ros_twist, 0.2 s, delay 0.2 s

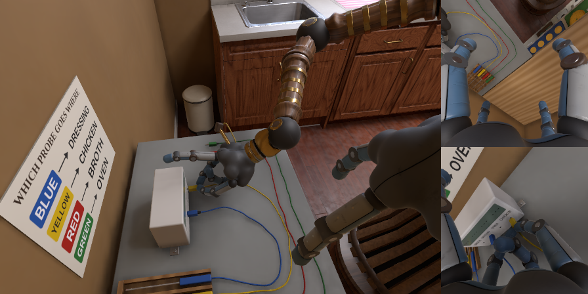R 878 -150 914, 80 -7 -59, -59 5 -81, 96, tips 0 -142 158, 10 3 175, 0 -26 114, -9 2 175. L 659 197 1189, 1 -2 -100, -100 2 -1, 195, tips 0 110 179, 110 0 179, 0 -110 179, -110 0 179. Camera 875 302 1505, -10 -70 -70, -98 19 -5

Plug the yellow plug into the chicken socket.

right_twist: {linear: {x: 0.018, y: -0.007, z: 0.000}, angular: {x: 0.00, y: 0.00, z: 0.00}}
right_gripper: {position: 0.096}
right_thumb: {thumb_x: 0.000, thumb_y: 0.000, thumb_z: 0.000}
right_index: {index_x: 0.000, index_y: 0.000, index_z: 0.000}
right_middle: {middle_x: 0.000, middle_y: 0.000, middle_z: 0.000}
right_ring: {ring_x: 0.000, ring_y: 0.000, ring_z: 0.000}
left_twist: {linear: {x: 0.002, y: 0.002, z: -0.001}, angular: {x: 0.00, y: 0.00, z: 0.00}}
left_gripper: {position: 0.195}
left_thumb: {thumb_x: 0.000, thumb_y: 0.000, thumb_z: 0.000}
left_index: {index_x: 0.000, index_y: 0.000, index_z: 0.000}
left_middle: {middle_x: 0.000, middle_y: 0.000, middle_z: 0.000}
left_ring: {ring_x: 0.000, ring_y: 0.000, ring_z: 0.000}
